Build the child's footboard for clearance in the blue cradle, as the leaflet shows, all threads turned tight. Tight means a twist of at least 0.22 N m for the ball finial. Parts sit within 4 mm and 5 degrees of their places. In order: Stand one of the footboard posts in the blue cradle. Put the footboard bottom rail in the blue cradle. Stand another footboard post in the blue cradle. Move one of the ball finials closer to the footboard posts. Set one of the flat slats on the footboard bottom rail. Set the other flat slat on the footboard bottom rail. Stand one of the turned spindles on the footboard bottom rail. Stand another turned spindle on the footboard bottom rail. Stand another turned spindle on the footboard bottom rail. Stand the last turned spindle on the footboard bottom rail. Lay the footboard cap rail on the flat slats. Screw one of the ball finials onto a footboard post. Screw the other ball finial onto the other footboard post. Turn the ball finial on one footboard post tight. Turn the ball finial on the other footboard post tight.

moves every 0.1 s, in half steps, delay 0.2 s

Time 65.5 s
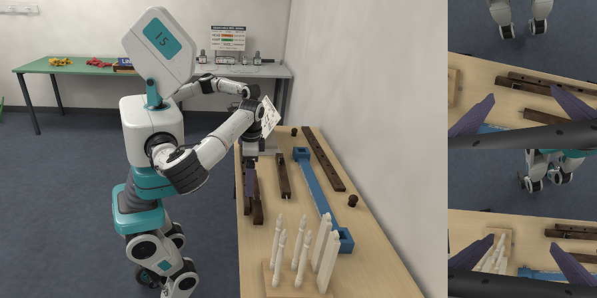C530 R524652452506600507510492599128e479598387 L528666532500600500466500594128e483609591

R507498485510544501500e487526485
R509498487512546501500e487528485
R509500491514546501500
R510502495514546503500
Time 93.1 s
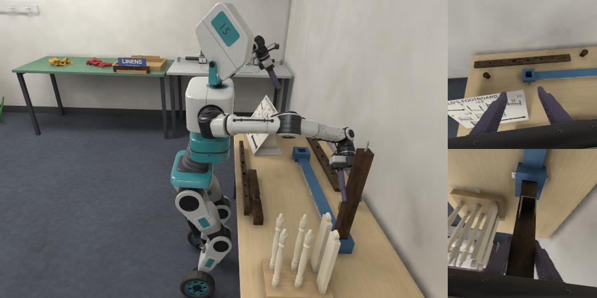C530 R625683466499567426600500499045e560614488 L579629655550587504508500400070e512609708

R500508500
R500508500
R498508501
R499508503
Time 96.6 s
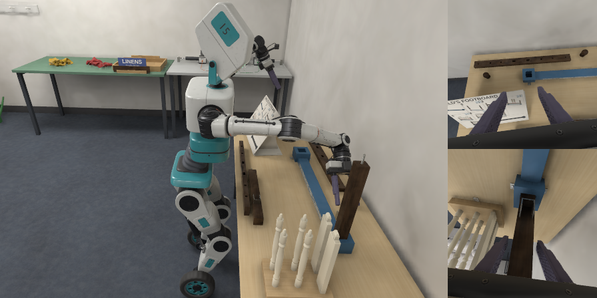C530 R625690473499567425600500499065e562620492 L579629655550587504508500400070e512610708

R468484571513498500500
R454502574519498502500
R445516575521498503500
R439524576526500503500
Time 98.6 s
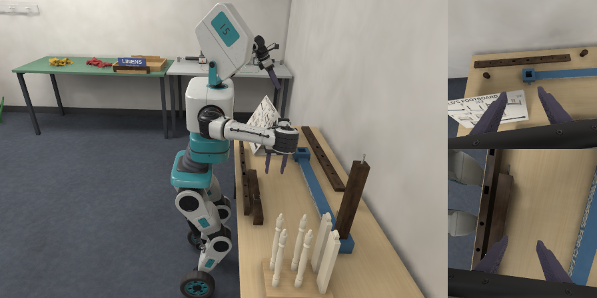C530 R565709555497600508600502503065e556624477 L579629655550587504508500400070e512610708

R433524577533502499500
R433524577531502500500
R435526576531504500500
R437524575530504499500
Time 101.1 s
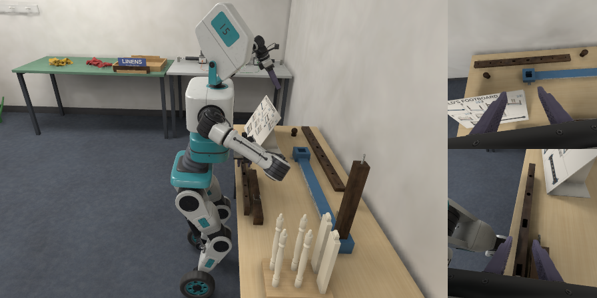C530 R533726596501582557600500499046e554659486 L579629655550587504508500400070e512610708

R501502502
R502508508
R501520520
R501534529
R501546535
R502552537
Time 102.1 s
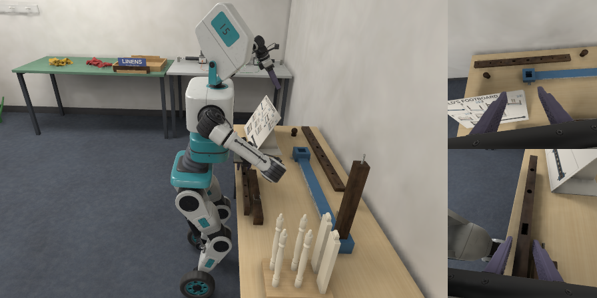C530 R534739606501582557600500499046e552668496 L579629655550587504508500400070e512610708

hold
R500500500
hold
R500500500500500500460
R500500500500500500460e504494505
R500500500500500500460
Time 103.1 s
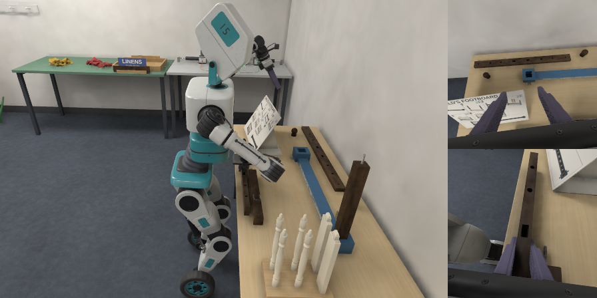C530 R534741608501582557600500499026e552669498 L579629655550587504508500400070e512610708

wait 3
R500488500
R500474500
R499456503
R498442501
R498438501500500500500
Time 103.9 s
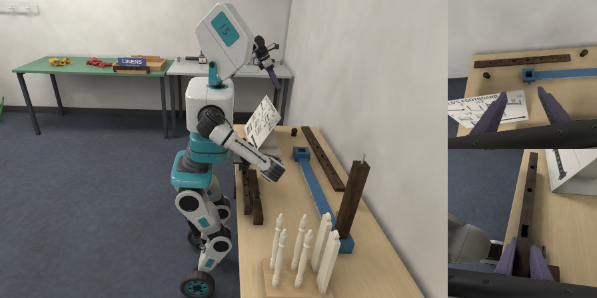C530 R534739607501582557600500499026e553668498 L579629655550587504508500400070e512610708

R500442500e518468505
R501454502e515472504
R500468500e508482503
R498482501e504490503
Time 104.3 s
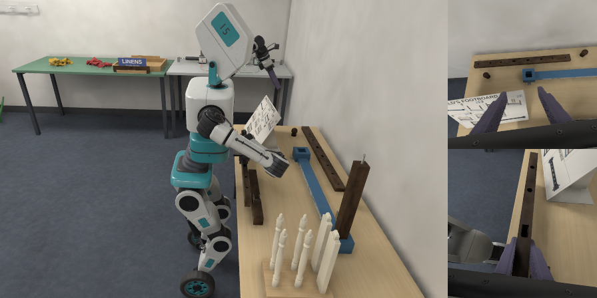C530 R534727608501582557600500498026e556662498 L579629655550587504508500400070e512610708

hold
hold
R501500497498500501500
hold
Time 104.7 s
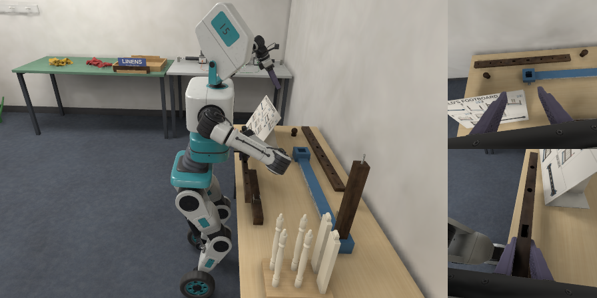C530 R534722608501582557600500499026e557660498 L579629655550587504508500400070e512609708

hold
R505490493 L499508489500504500495
R514484482 L497520475498510501500
R525478464499498503500 L496536455498518501500
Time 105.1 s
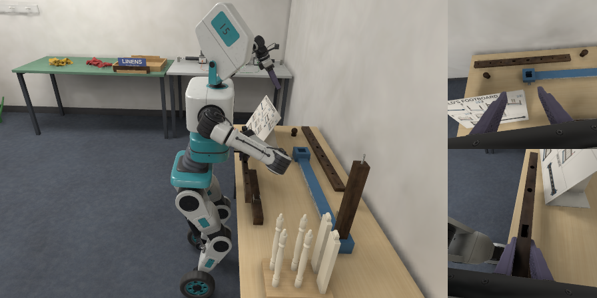C530 R534723608501582557600500499026e557660498 L579629655550587504508500400070e512610708

R535474448 L496550437498526501500
R545472438 L495558425496530502500
R550474433499498503500e486444429 L493562421495534503500
R554480434e483440433 L493562417495536503500
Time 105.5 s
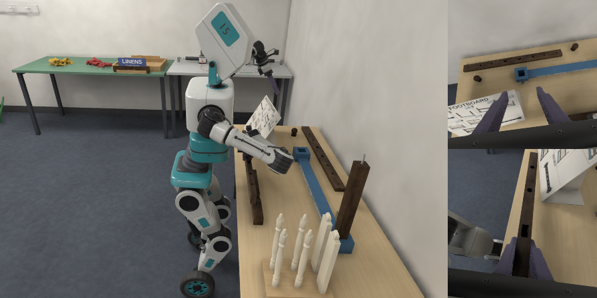C530 R539718600499582557600501500026e557653489 L578637646549587496494499400065e513611708

R556486433496500502500 L492562415495534503500
R558492432496500502500 L493562417494534501500
R561498437 L494558419494532501500e533504486
R561506439 L492554419494532501500e536500483
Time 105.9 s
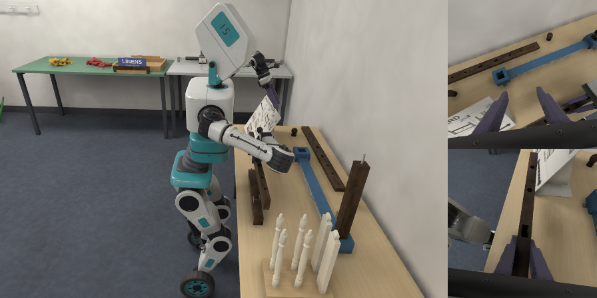C530 R550714585496582557600503502026e553642474 L577651627545588481469496405065e518613706

R562510441 L490552420493532499500
R567512441 L488552421492532497500
R570514439498504496500 L489552423494532496500
R573512436 L487554427494532496500
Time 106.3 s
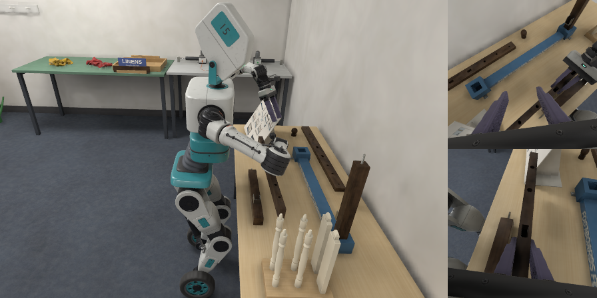C530 R564715572495582557600504502026e546638464 L575664609538587467446492416065e527614702

R572510434498504496500 L482554431492532497500
R567506441498504496500 L477556435493532495500
R556504451498504496500 L476558441493532495500
R541502465498504496500 L468560444493532495500e527532478
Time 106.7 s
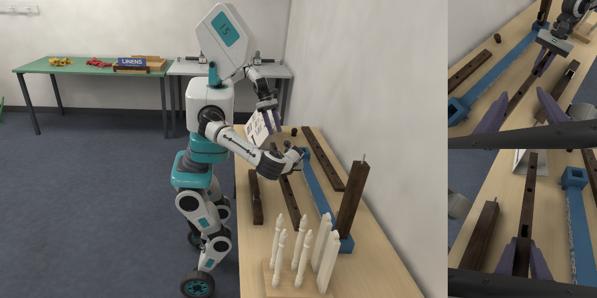C530 R580718558498582558600502501026e541640459 L571676592530584455427489432065e537619697

R525500479e499496498 L466564448492532493500e523534480
R511498490e504494503 L463566451494532492500
Re504494503 L460568455494532492500
L459568458494532492500
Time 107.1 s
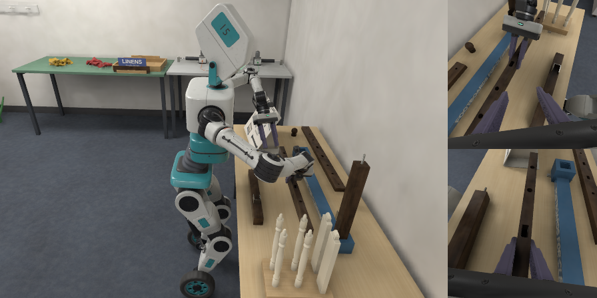C530 R589719549500582557600500499026e540640458 L565690579521580444412490453065e543627692

L458568460495532494500
L458570460495530494500
L458574458496530491500
L459574458497528493500e521546456
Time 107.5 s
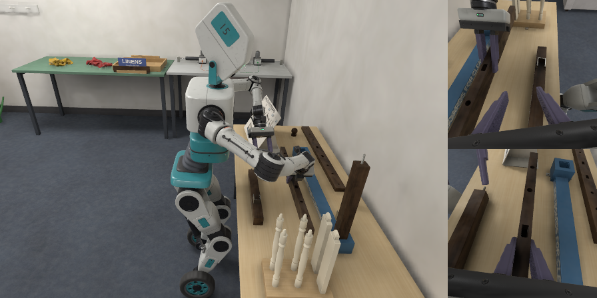C530 R589719549501582557600500499026e540640459 L556705570510577437403494477065e548638686

L465570459497522495500e518544455
L476556465498514496500
L486542471499508498500
L494524483499504498500
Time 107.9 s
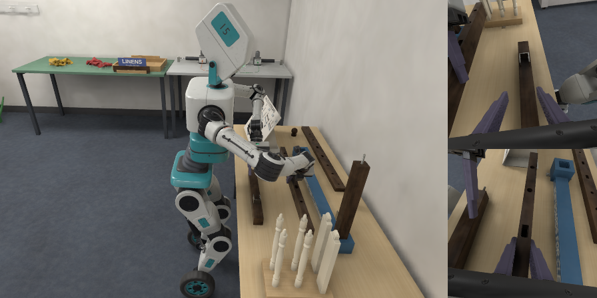C530 R589719549501582557600500499026e540640459 L547721560501575434400499498065e552649677

L498512492
L501504497
hold
hold
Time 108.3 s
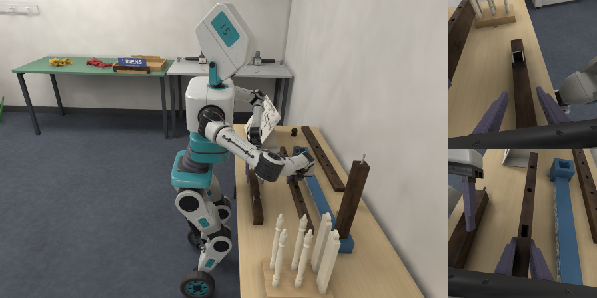C530 R589719549500582557600500499026e540640459 L545728556499574433400500502065e553654672

L499506494
L500514487
L499526476
L499536465
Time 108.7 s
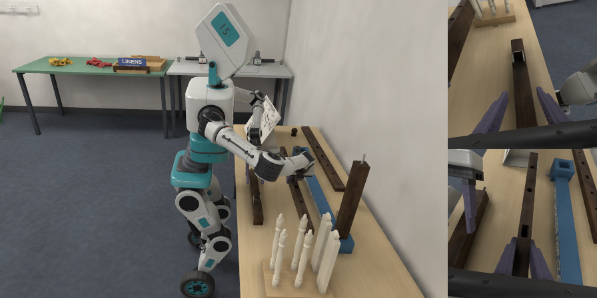C530 R589719549501582557600500499026e540640459 L545729555499574433400500502065e553655671

L499542461
L500542462e502530459
L499534471
L498524479
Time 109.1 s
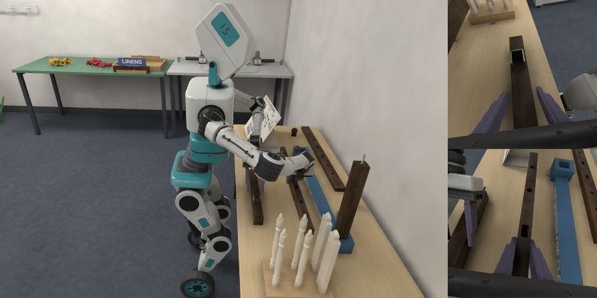C530 R589719549501582557600500499026e540640459 L545737547499574433400500502065e554662664

L499512489
hold
hold
hold
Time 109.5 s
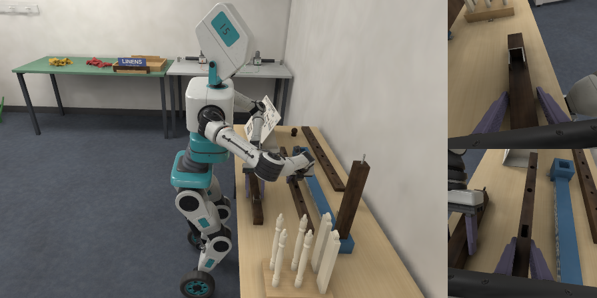C530 R589719549501582557600500499026e540640459 L545742543499574433400500502065e554666658

L500500500500500500460
L500500500500500500460
L500500500500500500460
hold
L500498500500500500460
L500498500500500500490
L500498500500500500490
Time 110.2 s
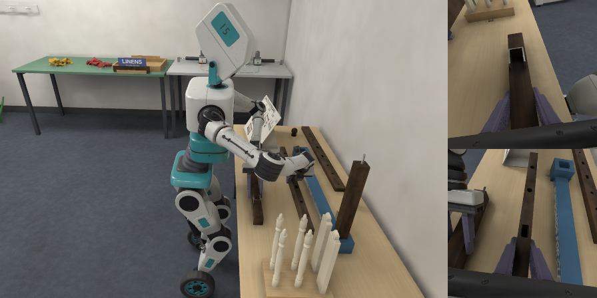C530 R589719549501582557600500499026e540640459 L545742543499574433400500502045e554666658

L500498500500500500490
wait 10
L500490500
L500480500
L500466500
L499452503
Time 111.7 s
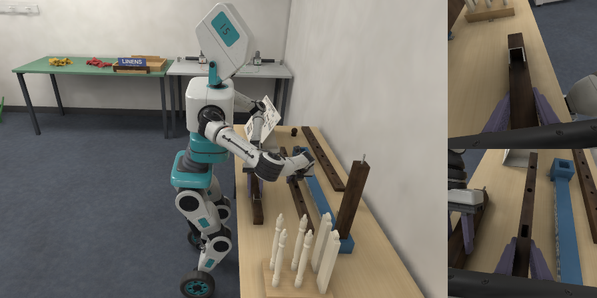C530 R589719549500582557600500499026e540640459 L545741543499574433400500502045e554665658

L501444506501502502500
L504442513504504500500e523446507
L510436531509506500500e526424512
L515432548516508501500e524406517
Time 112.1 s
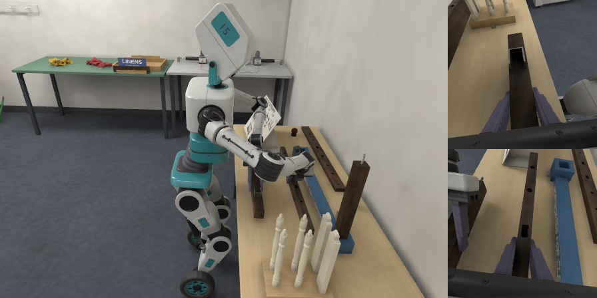C530 R589719549500582557600500499026e540640459 L545730544498575434400499502045e556660660

L522434558518508500500e518396518
L523438562520510499500e508404521
L528438567524510499500e501408524
L532434567524508499500
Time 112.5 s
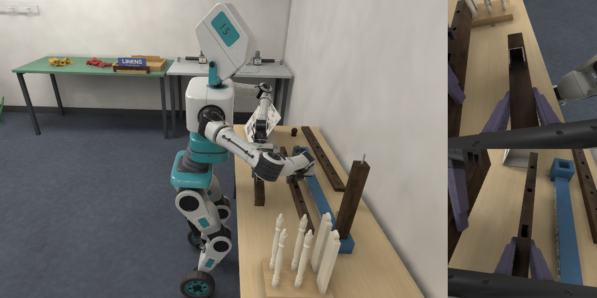C530 R589719549500582557600500499026e540640459 L549716555495583444400499508045e561641663

L535434567523508498500
L536434565523508498500
L540434563523508498500
L541432562523506498500
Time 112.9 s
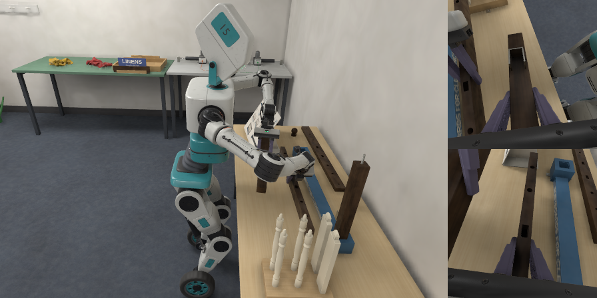C530 R589719549500582557600500499026e540640458 L556702570492592461401498515045e560623668

L542432560522504496500
L546434558522504496500
L549434559524504495500e488450495
L550432558524504495500e488448490
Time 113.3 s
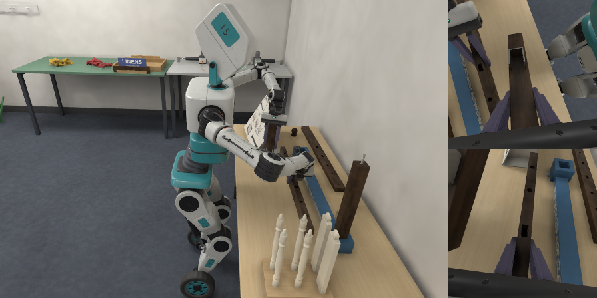C530 R589719549501582557600500499026e540640458 L565687583493597478402497520045e557612671

L552434557524502495500
L554436556523500493500
L559436558525500492500
L563438561528500493500
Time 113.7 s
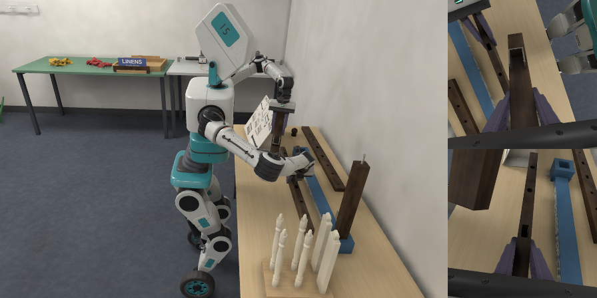C530 R589719549501582557600500499026e540640458 L576673596495600496403496522045e554602669

L564444562528498493500
L565452564530496492500
L567462565530496492500
L567470565530496492500e504482467
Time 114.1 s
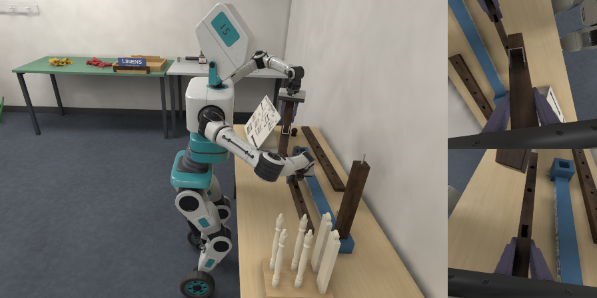C530 R589719549500582557600500499026e540640459 L589661609500599517402496521045e553595665

L565482566531494491500e501476462
L564492567531492490500e503482461
L565504566531492491500e510502462
L566516568530492494500e519518462
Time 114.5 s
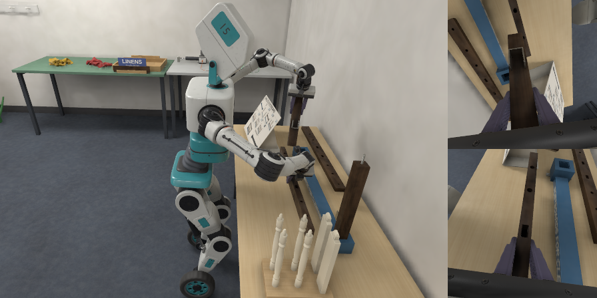C530 R589719549500582557600500499026e540640459 L604656624503592539401497517045e554591657

L564528567530492494500
L558536565530490492500
R499498498 L554548561528490493500
L549556556527492496500
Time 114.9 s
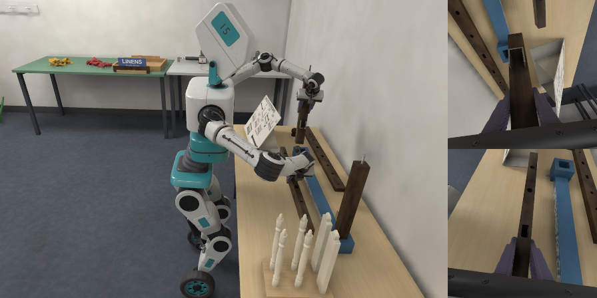C530 R589719549501582557600500499026e540640459 L618661638503581559400498509045e558594648

L540560545522494496500
L527556533516496497500
L516544519510498497500
L506530508
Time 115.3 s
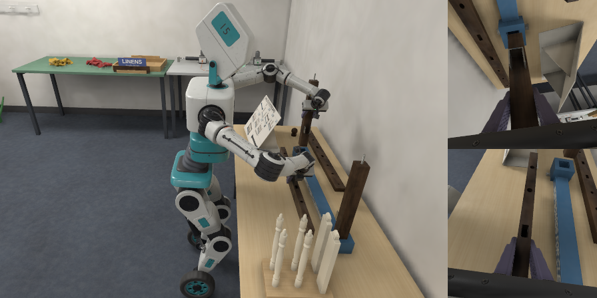C530 R589719549500582557600500499026e540640459 L627673649501569572400499503045e564607640

L502514504
L500506500
hold
hold
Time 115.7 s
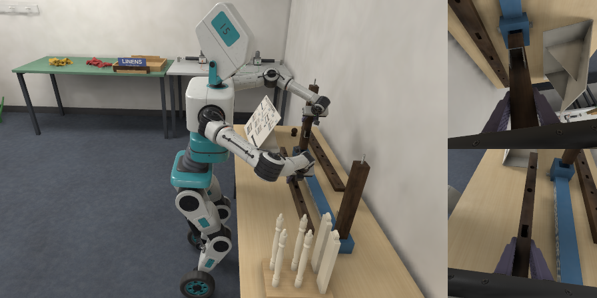C530 R589719549500582557600500499026e540640459 L629679651501567574400500502045e566613638

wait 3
L497498499
hold
L498496501
hold
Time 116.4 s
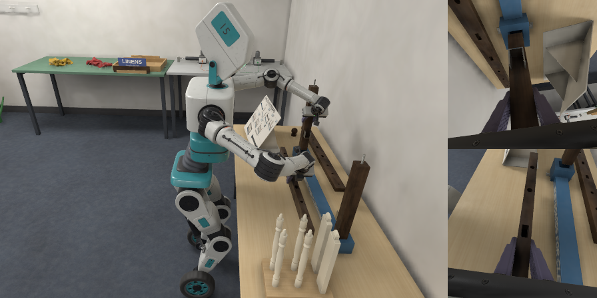C530 R589719549500582557600500499026e540640459 L629680650501567574400500502045e566613638

hold
hold
L497500499
L498504501502498499500
L496508502
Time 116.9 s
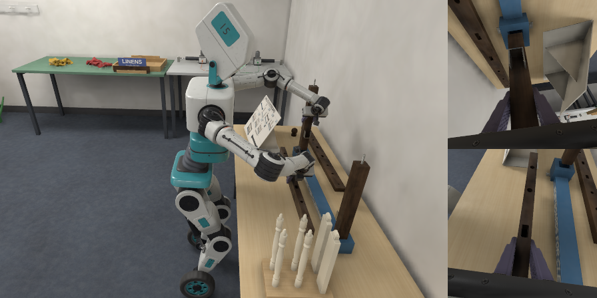C530 R589719549500582557600500499026e540640459 L629680651501567574400500502045e566613638

L496508500
L498508501
L500508500
L499508498
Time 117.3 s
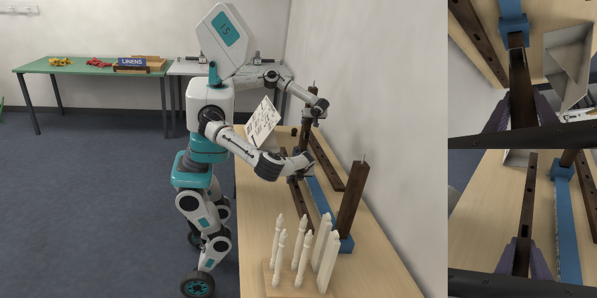C530 R589719549500582557600500499026e540640459 L628682651501567574400500501045e566614638

L499506498
L498506501
L498508501
L500510500
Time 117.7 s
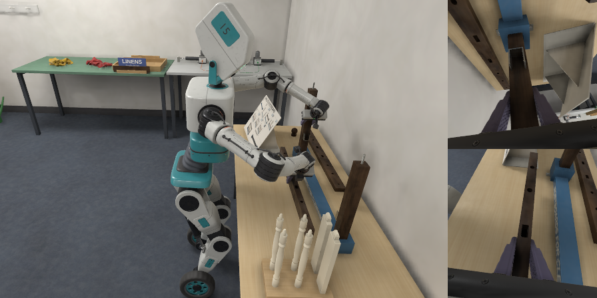C530 R589719549500582557600500499026e540640459 L628684651501567574400500501045e566616637

L499508498
L499506498
L500506500
L500508500
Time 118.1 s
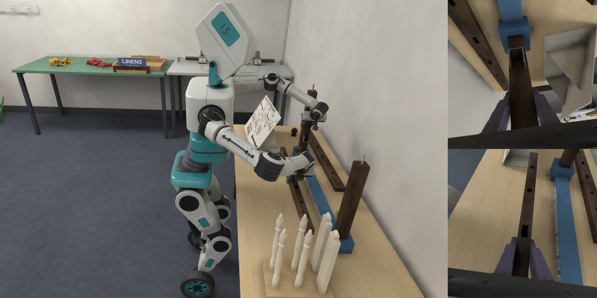C530 R589719549500582557600500499026e540640459 L628687651501567574400500501045e566617637

L499508498
L499508498
L498508501
L498508501
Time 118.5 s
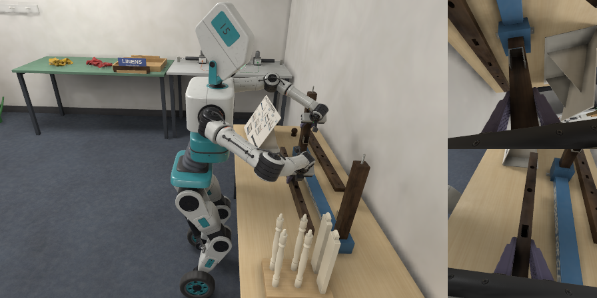C530 R589719549500582557600500499026e540640459 L628689651501567574400500501045e567619637

L500508500
L499506498
L499508498
L499508498
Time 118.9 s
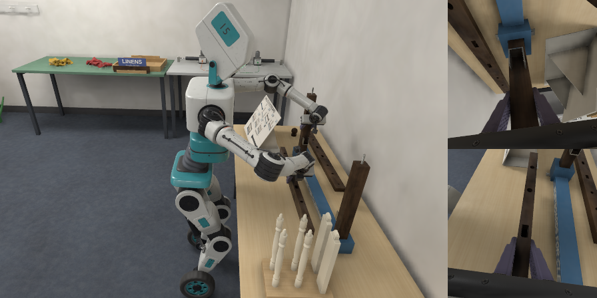C530 R589719549500582557600500499026e540640459 L628692651501567574400500501045e567620637

L498508501
L498508501
L500508500
L499506498
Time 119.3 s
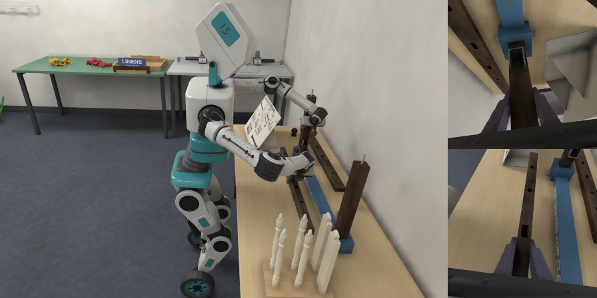C530 R589719549500582557600500499026e540640459 L628694651501567574400500501045e567622636

L499506498
hold
hold
L500498500
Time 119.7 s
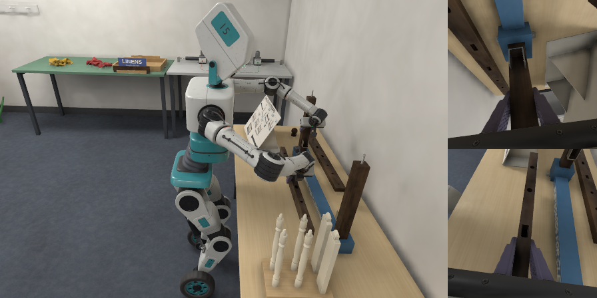C530 R589719549501582557600500499026e540640459 L628696651501567574400500501045e567623636

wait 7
L499498498500500500520
L500500500
hold
hold
hold
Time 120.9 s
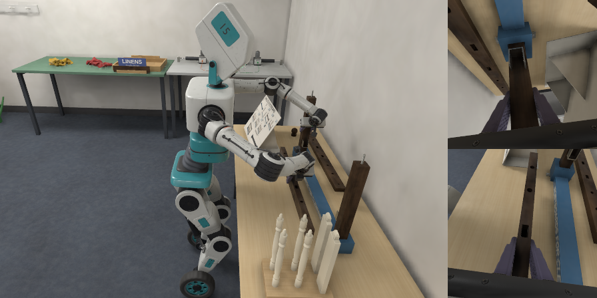C530 R589719549500582557600500499026e540640459 L628696651501567574400500501053e567623636

L497496495
L497490486e503506496
R501492502 L499478470e501504488
R503484505 L499462456
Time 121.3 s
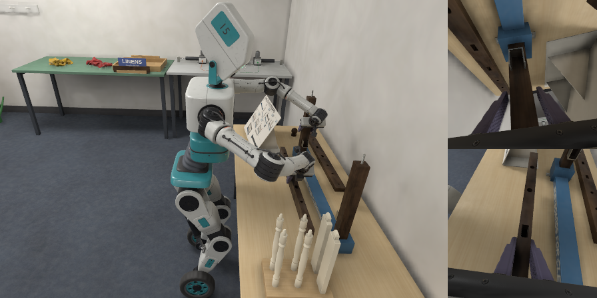C530 R589719549501582557600500499026e540640459 L628695650501567574400500501065e567623636

R509470514 L497450448499498498500
R513458523500498500500 L493448444496496497500
R517454530500496500500 L485454452495492494500
R521454534501496502500 L476462465489486487500
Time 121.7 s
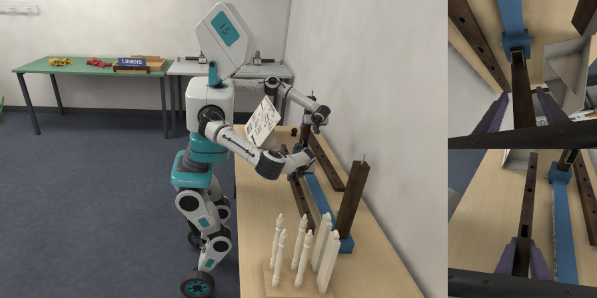C530 R591715551501582557600500499026e541639459 L628686640501567574400501500065e567621631

R524454535 L473470476486482485500e494454525
R524458535 L470474484483480484500
R528462535499498498500 L467476487481478485500
R531464536 L467476487481478485500
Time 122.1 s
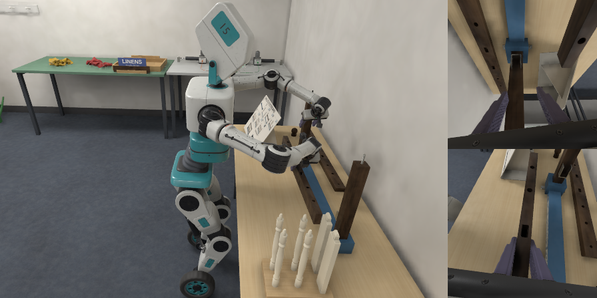C530 R595705559498582558600501501026e547636464 L623678632500574568401510489065e566613632

R534470537499500498500 L467476487483478484500
R536478533 L468476489483478484500
R537486526501500497500 L469478491481478485500
R536496518 L468478493481478485500
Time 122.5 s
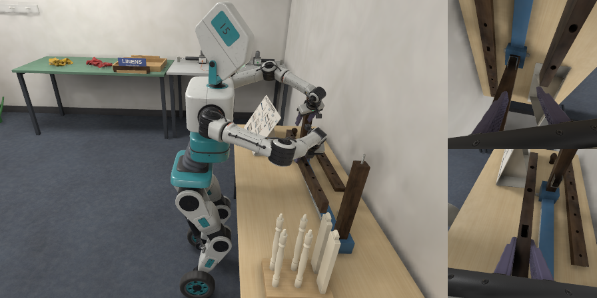C530 R602699567498582557600501502026e553633472 L615673629500582557406520471065e563605642

R528504511 L469476495481478485500
R518506505 L470474497481478485500
R511504499 L470474499483478484500
R508502498 L470472499483478484500
